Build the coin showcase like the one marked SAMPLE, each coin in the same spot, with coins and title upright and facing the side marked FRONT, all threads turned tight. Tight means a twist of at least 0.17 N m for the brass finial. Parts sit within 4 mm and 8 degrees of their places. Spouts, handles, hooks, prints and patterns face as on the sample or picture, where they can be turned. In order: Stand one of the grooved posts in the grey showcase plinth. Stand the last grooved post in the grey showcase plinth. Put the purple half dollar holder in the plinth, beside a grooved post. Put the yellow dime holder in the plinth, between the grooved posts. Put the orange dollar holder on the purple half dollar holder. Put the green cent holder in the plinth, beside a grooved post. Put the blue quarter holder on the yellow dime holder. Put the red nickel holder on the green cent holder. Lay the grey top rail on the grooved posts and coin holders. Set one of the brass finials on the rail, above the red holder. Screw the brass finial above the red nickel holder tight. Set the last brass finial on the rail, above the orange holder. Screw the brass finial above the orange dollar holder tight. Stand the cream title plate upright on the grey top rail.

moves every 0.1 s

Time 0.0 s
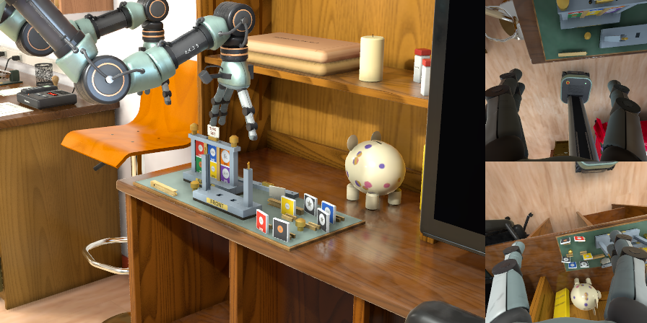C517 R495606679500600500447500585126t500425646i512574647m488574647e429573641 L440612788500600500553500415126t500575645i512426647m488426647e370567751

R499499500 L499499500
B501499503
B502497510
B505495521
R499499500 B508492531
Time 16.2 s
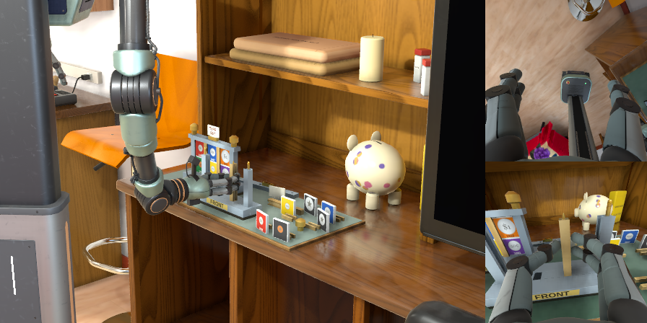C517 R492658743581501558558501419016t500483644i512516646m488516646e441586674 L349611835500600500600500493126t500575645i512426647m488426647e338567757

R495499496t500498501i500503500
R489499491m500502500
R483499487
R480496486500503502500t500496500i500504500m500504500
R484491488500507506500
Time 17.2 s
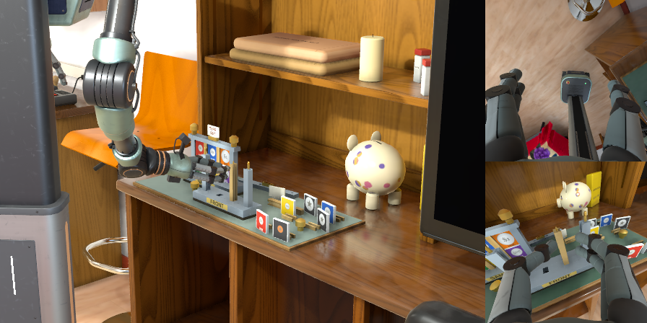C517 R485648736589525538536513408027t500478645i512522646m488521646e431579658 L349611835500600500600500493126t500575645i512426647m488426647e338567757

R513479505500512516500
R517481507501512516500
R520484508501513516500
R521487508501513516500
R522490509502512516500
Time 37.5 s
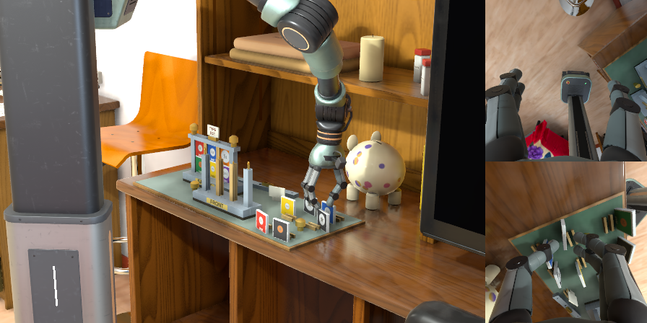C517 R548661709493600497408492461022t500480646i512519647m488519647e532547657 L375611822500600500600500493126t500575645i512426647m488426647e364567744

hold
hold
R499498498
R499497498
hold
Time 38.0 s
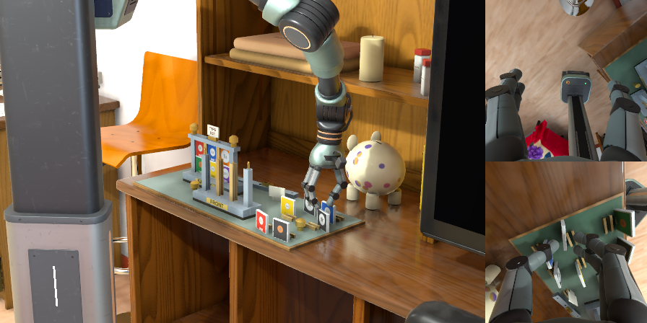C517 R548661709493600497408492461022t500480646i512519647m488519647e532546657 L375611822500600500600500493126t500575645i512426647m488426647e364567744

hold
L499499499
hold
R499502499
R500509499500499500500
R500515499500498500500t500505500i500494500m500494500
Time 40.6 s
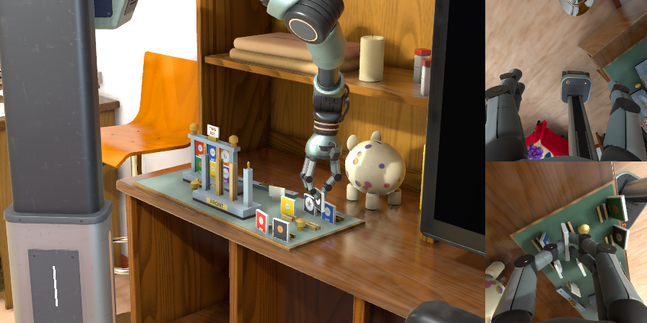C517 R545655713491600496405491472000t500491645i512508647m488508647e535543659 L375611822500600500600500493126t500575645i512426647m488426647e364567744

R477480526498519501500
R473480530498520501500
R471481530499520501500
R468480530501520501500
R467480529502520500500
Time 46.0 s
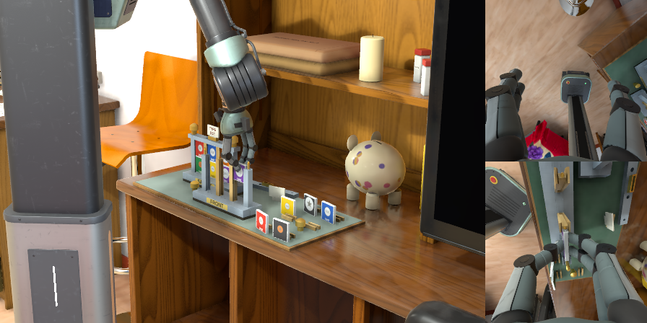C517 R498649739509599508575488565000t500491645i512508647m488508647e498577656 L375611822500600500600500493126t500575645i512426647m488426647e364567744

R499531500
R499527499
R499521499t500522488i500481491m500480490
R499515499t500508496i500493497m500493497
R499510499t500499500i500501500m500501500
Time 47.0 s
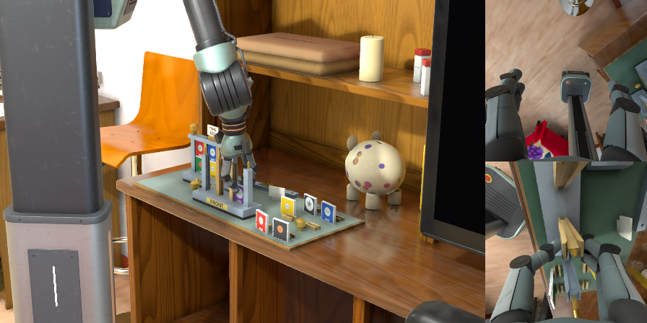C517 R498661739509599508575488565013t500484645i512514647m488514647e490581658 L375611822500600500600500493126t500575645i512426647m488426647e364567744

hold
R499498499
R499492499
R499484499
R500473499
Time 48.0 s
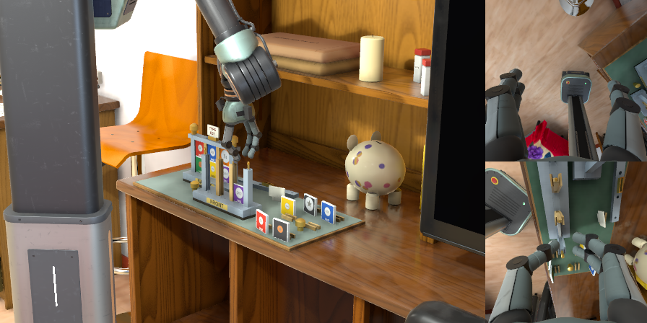C517 R500639740509599508575488565021t500481645i512518646m488518646e504574656 L375611822500600500600500493126t500575645i512426647m488426647e364567744

R530496505
R536508502499501501500
R536521495499501501500
R535529490499501501500
R533536484
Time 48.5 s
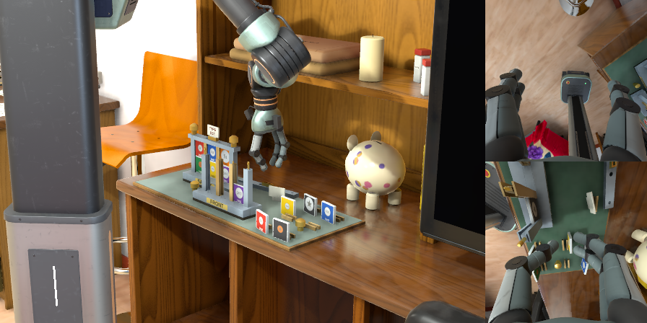C517 R519648739507600505576491564022t500480645i512519647m488519647e519565660 L375611822500600500600500493126t500575645i512426647m488426647e364567744

R529536482500500501500
R523533483500500501500
R518527485
R510516491
R503505496
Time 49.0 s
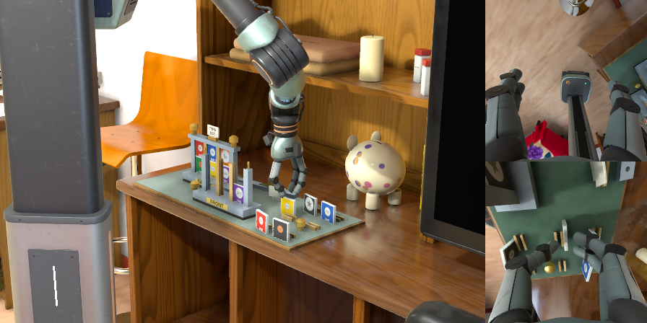C517 R528662732506600505576492564022t500480645i512519647m488519647e518566659 L375611822500600500600500493126t500575645i512426647m488426647e364567744

hold
hold
hold
hold
R498506499
R498513499t500504500i500495500m500495500
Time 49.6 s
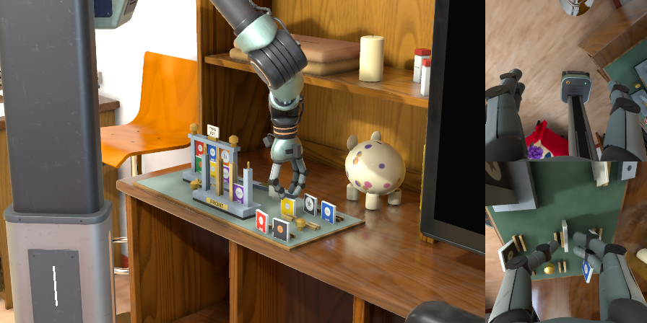C517 R528663732506600505576492564022t500480645i512519647m488519647e517566659 L375611822500600500600500493126t500575645i512426647m488426647e364567744

R498516500
R499513500t500504500i500494500m500494500
R499508499t500504500i500494500m500494500
R499503499500500500500t500504500i500494500m500494500
R499499499t500504501i500494500m500494500
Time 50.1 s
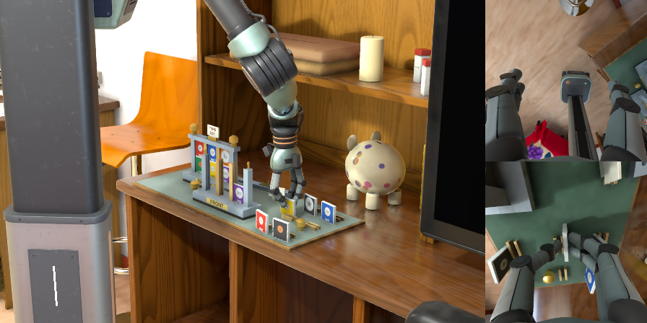C517 R528669732506600505576492564007t500486645i512510647m488510647e512571661 L375611822500600500600500493126t500575645i512426647m488426647e364567744

Rt500504501i500494500m500494500
Rt500503500i500494500m500494500
Rt500511495i500492496m500491496
Rt500522487i500484491m500483491
Rt500530480i500478486m500477486
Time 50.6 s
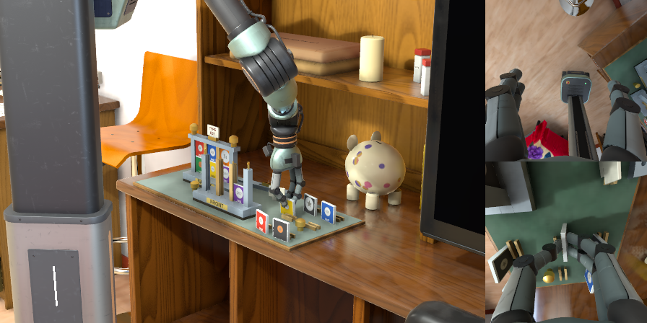C517 R528669732506600505576492564001t500489645i512507647m488507647e512571661 L375611822500600500600500493126t500575645i512426647m488426647e364567744

hold
Rt500529482i500476487m500475486
Rt500528483
hold
hold
R498498498
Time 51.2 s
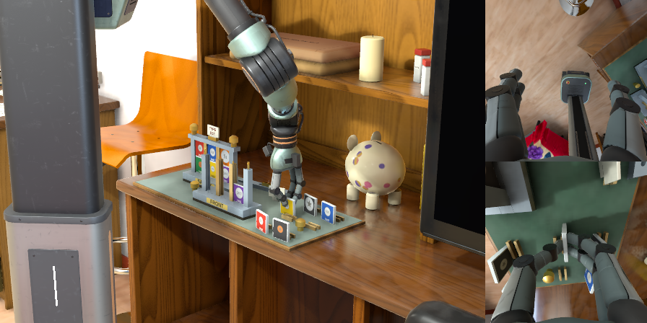C517 R528669732506600505576492564000t500490644i512507646m488508647e512571661 L375611822500600500600500493126t500575645i512426647m488426647e364567744

hold
hold
hold
R498495498
R498489498
R499481499
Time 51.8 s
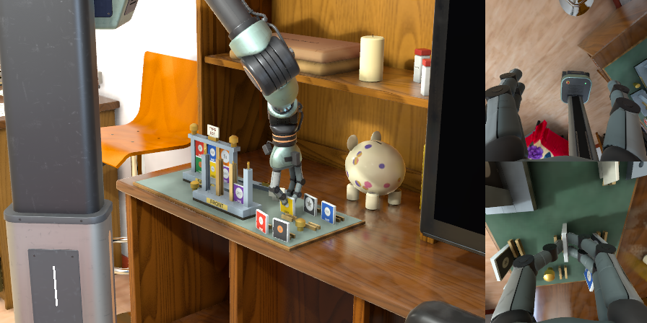C517 R528667732506600505576492564000t500490644i512507646m488508647e514569660 L375611822500600500600500493126t500575645i512426647m488426647e364567744

R497474500
R489467505499500500500
R478463511498499500500
R468460517498499500500
R462461519498499500500
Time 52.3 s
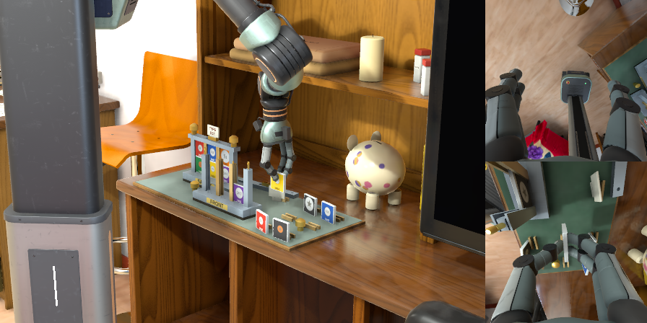C517 R522653735506600503576493565000t500490644i512507646m488507647e519564659 L375611822500600500600500493126t500575645i512426647m488426647e364567744

R458464519498499500500
R457466519498499501500
R456470519499499502500
R456474518499499503500
R458482516499500503500
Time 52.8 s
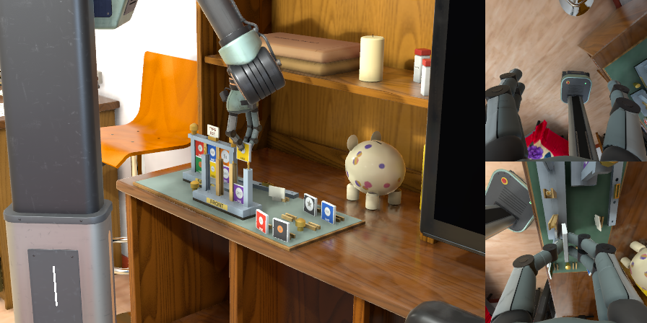C517 R498634746504600501575497566000t500490644i512507646m488507647e504577666 L375611822500600500600500493126t500575645i512426647m488426647e364567744

R465492512500501503500
R478502506500500502500
R491507501
R500506498
hold
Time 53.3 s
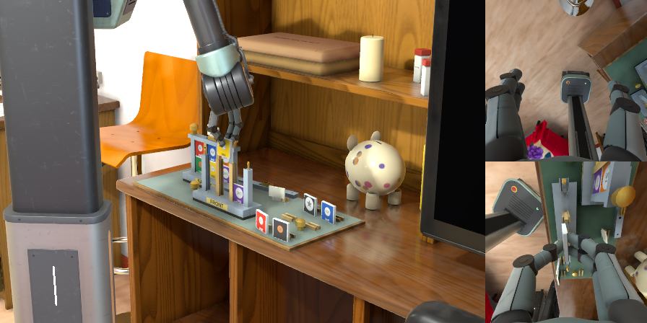C517 R488634749501600500575499566000t500490644i512507646m488507647e492584670 L375611822500600500600500493126t500575645i512426647m488426647e364567744

R500500499
hold
hold
R499502499503501498500
R500505499505502495500
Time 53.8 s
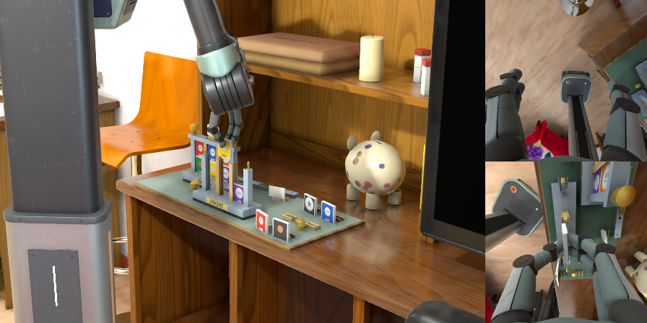C517 R488635750502600502575498566000t500490644i512507646m488507647e491584669 L375611822500600500600500493126t500575645i512426647m488426647e364567744

R500505498504501496500
R499503499
R500503500
R500503500t500527484m500474485
R500503499
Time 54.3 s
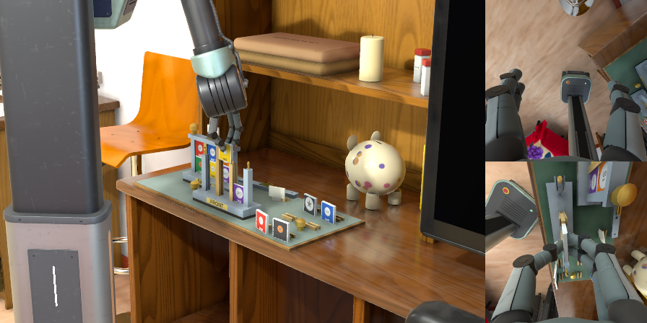C517 R489638750505600505576493565000t500490644i512507646m488507647e488584667 L375611822500600500600500493126t500575645i512426647m488426647e364567744

R499502499
hold
R499499499
hold
hold
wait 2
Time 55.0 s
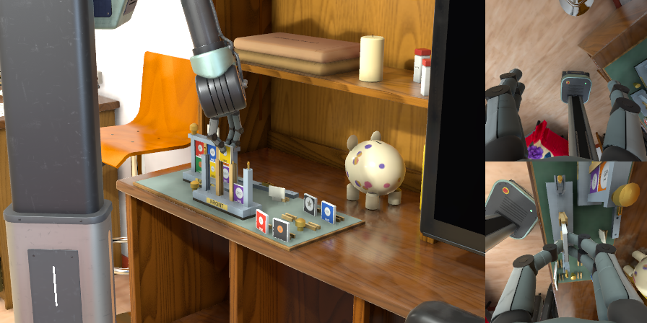C517 R489638750505600505576493565000t500490644i512507646m488507647e488584667 L375611822500600500600500493126t500575645i512426647m488426647e364567744

R500499499
hold
R500500499
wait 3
R500505499
R499513499
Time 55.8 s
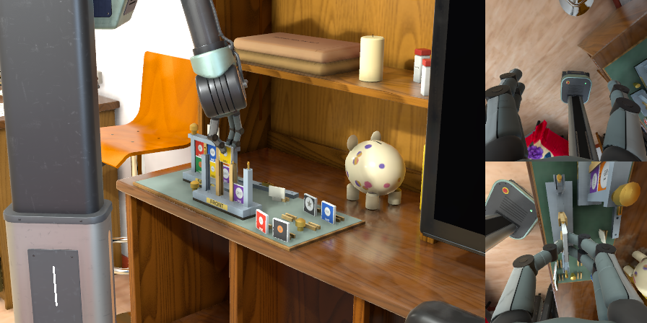C517 R489639750505600505576493565000t500490644i512507646m488507647e488584667 L375611822500600500600500493126t500575645i512426647m488426647e364567744

R499524499
R499531499
R499532499
R499531499
R499526499501499500500
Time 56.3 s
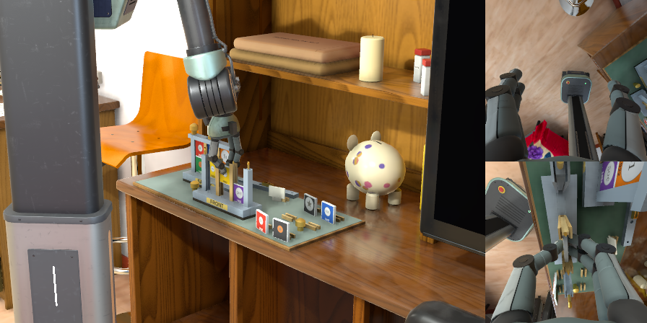C517 R489654750505600505576493565000t500490644i512507646m488507647e483586668 L375611822500600500600500493126t500575645i512426647m488426647e364567744

R499521499t500521489i500481491m500480489
R499515499t500507497i500493497m500493497
R500510499t500499500i500501500m500501500
Rt500498500i500502500m500502500
Rt500497500i500503500m500503500
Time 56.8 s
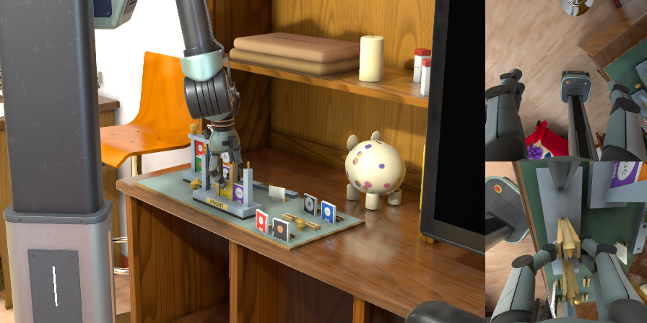C517 R489662750505600505575493566005t500488645i512509647m488509647e481586669 L375611822500600500600500493126t500575645i512426647m488426647e364567744

R499498500t500496500i500504500m500504500
Rt500495500i500506500m500506500
Rt500497500
R500499499
R500498499
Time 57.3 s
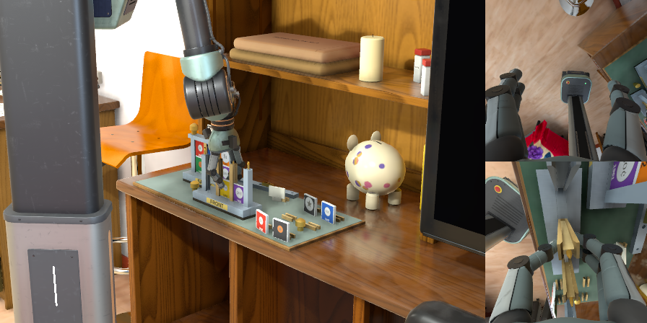C517 R489662750505600506575493566016t500483645i512515647m488515647e481586669 L375611822500600500600500493126t500575645i512426647m488426647e364567744

R500492499
R500484499
R499473498
R499463498
R499458499
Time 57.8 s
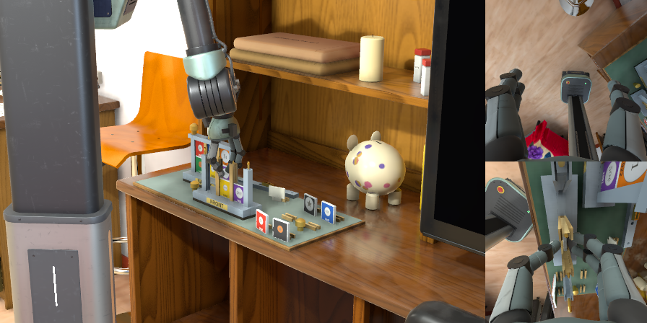C517 R489654750505600506575492566016t500483645i512516647m488516647e483585667 L375611822500600500600500493126t500575645i512426647m488426647e364567744

R501458499t500497501i500503500m500503500
R508468497499500500500
R518479495499501499500t500497500
R528493493499502499500
R535501491499503499500
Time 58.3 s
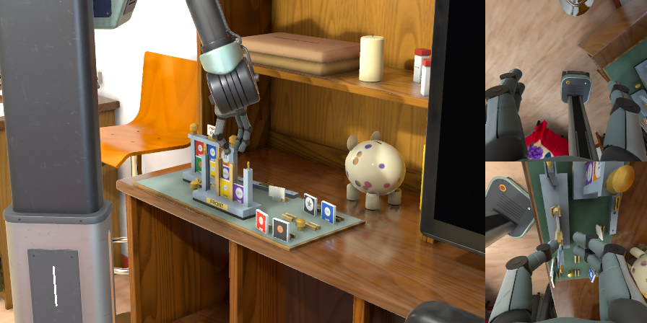C517 R495638748506600505576492565022t500480645i512519647m488519647e497581666 L375611822500600500600500493126t500575645i512426647m488426647e364567744

R541510489499504500500
R544516488499504500500
R546521488499504500500
R547524487500504499500
R547525487501504500500
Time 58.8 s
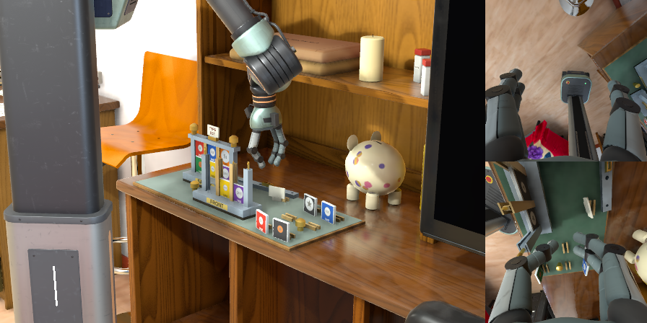C517 R518647743507600502580493559022t500480645i512519647m488519647e516569664 L375611822500600500600500493126t500575645i512426647m488426647e364567744

R546525487501505500500
R542524488501505500500
R538523489501504500500
R531519490501503500500
R523514492502502499500
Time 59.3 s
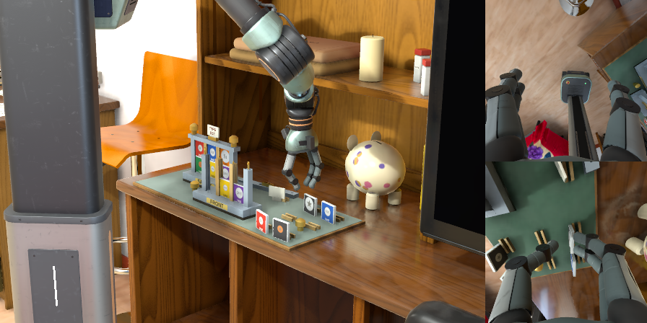C517 R538659738506600503584493553022t500480645i512519647m488519647e521565666 L375611822500600500600500493126t500575645i512426647m488426647e364567744

R512507495
hold
R499498499500501500500
hold
hold
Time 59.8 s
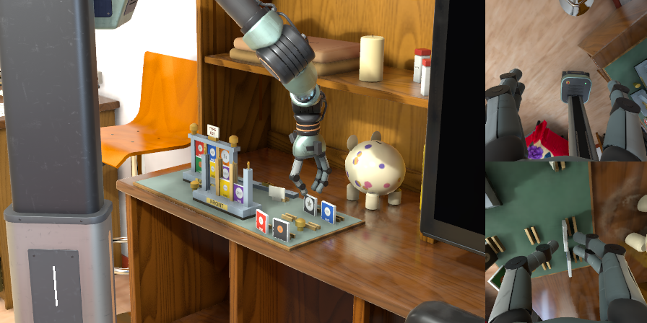C517 R543662736506600504585492552022t500480645i512519647m488519647e521565666 L375611822500600500600500493126t500575645i512426647m488426647e364567744

R498507499
R498514499t500504500i500495499m500494499
R498516499i500494499
R499512500t500504500m500494499
R499507499t500504500i500495500m500495500
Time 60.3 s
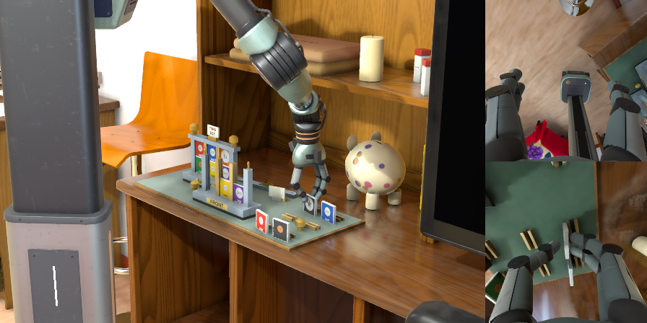C517 R543668736506600504585493552014t500483645i512514646m488514646e517569669 L375611822500600500600500493126t500575645i512426647m488426647e364567744

R499502499t500504500i500496500m500495500
Rt500504500i500496500m500496500
Rt500504500i500495500m500495500
Rt500504500m500495500
Rt500501500i500499500m500499500
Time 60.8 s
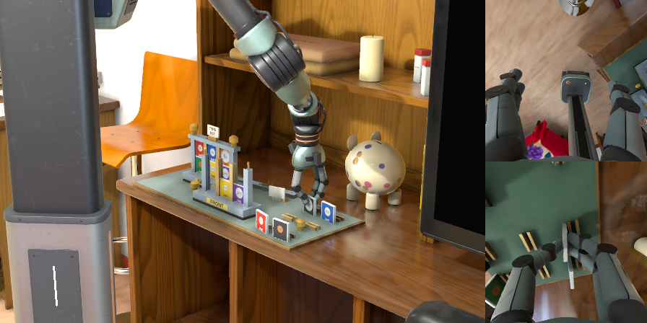C517 R543669736506600504585492552004t500488646i512509647m488508647e517569669 L375611822500600500600500493126t500575645i512426647m488426647e364567744

Rt500511495i500492496m500492496
Rt500522488i500484492m500484491
Rt500529481i500477487m500477487
Ri500478488
Rt500528483
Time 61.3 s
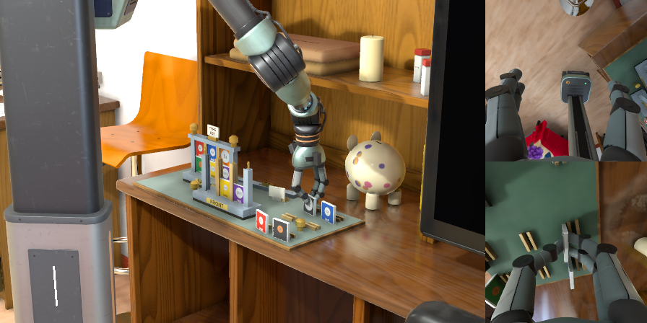C517 R543669736506600504585492552000t500490644i512508646m488507646e517569669 L375611822500600500600500493126t500575645i512426647m488426647e364567744

R499494499t500527484i500478488
R499489499
R499481499
R498474499499499500500
R492470500499495500500
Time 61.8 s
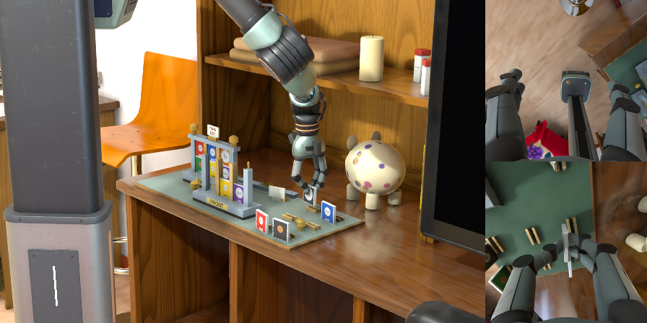C517 R542661736507600504585492553000t500490644i512508646m488507646e521565666 L375611822500600500600500493126t500575645i512426647m488426647e364567744

R484470501499490500500
R475470502498486501500
R469470502498483501500
R464470503498481501500
R462471502498480501500
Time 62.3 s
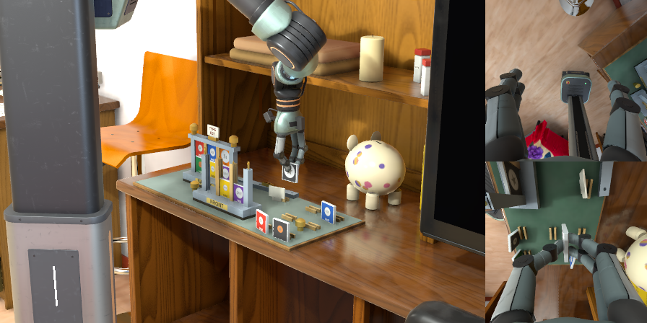C517 R528646738505600502567495574000t500490644i512508646m488507646e527557663 L375611822500600500600500493126t500575645i512426647m488426647e364567744

R461472503498480502500
R460474502497480503500
R460476502497481503500
R460478501498481503500
R464481500498481503500
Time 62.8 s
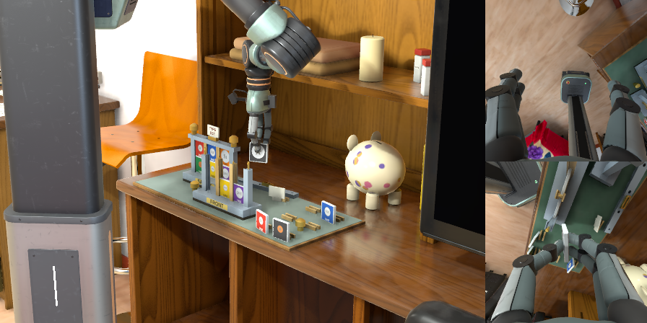C517 R508634739500600499537501593000t500490644i512508646m488507646e524561662 L375611822500600500600500493126t500575645i512426647m488426647e364567744

R467485499498482503500
R472490497498484504500
R478494497499484504500
R488497497500470503500
R495498498501454502500
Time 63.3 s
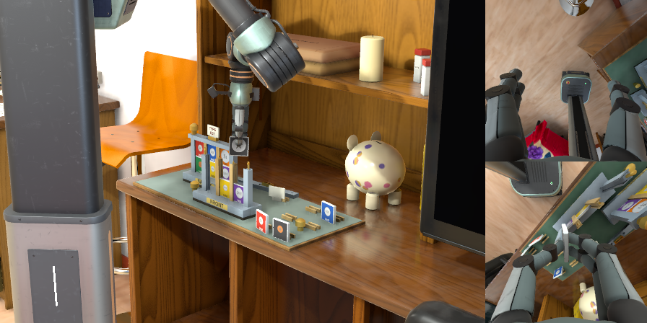C517 R497630738496600496496503600000t500490644i512508646m488507646e516568662 L375611822500600500600500493126t500575645i512426647m488426647e364567744

R499499498502445502500
R499499499502441502500
R500499499503441502500
R499499499503442502500
R499499499502442502500
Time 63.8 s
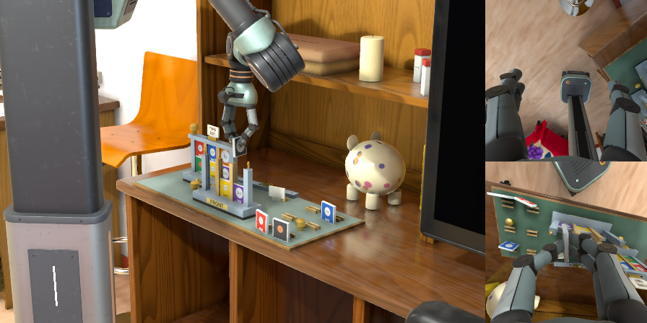C517 R497630738496600496412498548000t500490644i512508646m488507646e516568662 L375611822500600500600500493126t500575645i512426647m488426647e364567744

R499499499502441502500
R499499499503441502500
R499499499503441502500t500526484i500477487m500477487
R499499499502442502500
R500500499502445502500
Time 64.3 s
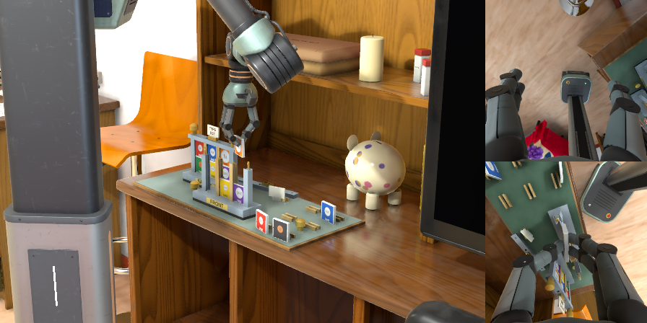C517 R497630738496600496414494449000t500490644i512508646m488507646e515569662 L375611822500600500600500493126t500575645i512426647m488426647e364567744

R499508499502464502500
R499516499
R499513498500498500500
R499504499
hold
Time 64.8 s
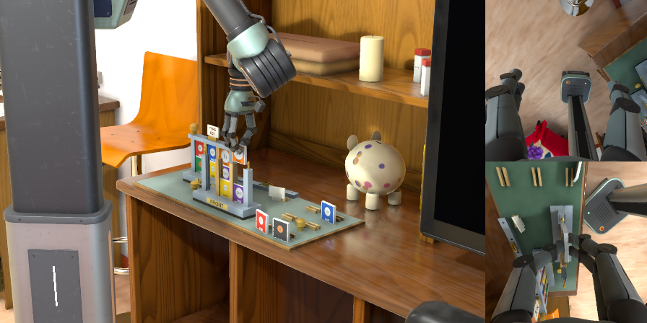C517 R497635738496600496427494432000t500490644i512508646m488507646e512571662 L375611822500600500600500493126t500575645i512426647m488426647e364567744

hold
R501502500498500502500
R502505501497501503500
R501505501
R499503500499500501500
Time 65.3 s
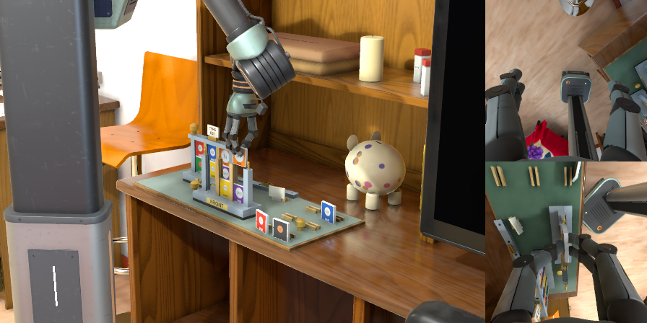C517 R498637739493600493427490432000t500490644i512508646m488507646e511572664 L375611822500600500600500493126t500575645i512426647m488426647e364567744

R499502499
R499502499
R499502498
R499502499
hold
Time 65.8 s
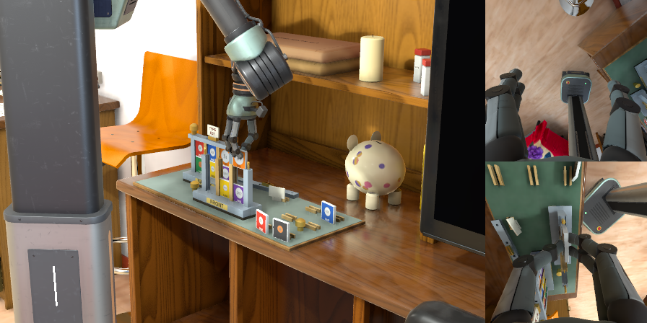C517 R498639739492599493427489432000t500490644i512508646m488507646e510573664 L375611822500600500600500493126t500575645i512426647m488426647e364567744

hold
hold
R499506499
R499513499
R499520499
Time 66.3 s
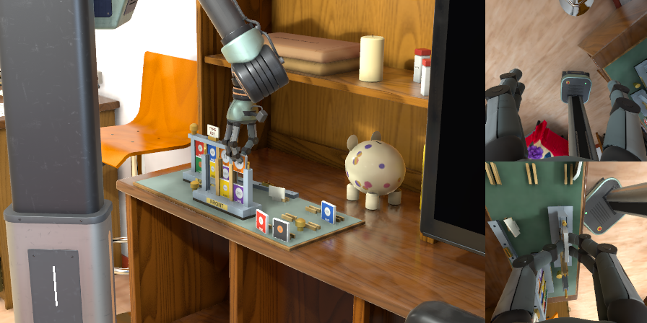C517 R498643739492599493427489432000t500490644i512508646m488507646e508574664 L375611822500600500600500493126t500575645i512426647m488426647e364567744

R499523499500499500500t500520489i500482491m500482490
R499520498t500507497i500494497m500494497
R499513499t500499500i500501500m500501500
Rt500498500i500502500m500502500
Rt500497500i500503500m500503500
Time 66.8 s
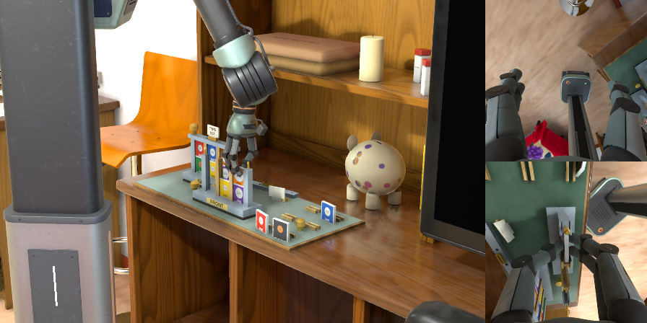C517 R497650739492599492428489432005t500488645i512510646m488509646e503578665 L375611822500600500600500493126t500575645i512426647m488426647e364567744

Rt500497500i500503500m500503500
R500499499
Rt500499500i500503500m500504500
Rt500499500i500503500m500504500
R499498499
